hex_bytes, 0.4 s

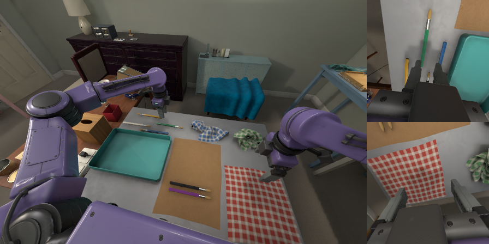R 277 419 174, 0 100 0, 23 0 97, 94. L -113 472 481, -1 100 0, -23 0 -97, 28. Base. Camera 591, 0 75 66, 100 0 0

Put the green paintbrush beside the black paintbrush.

8008008008008008000008B1798AB281280E7FFB30800800800
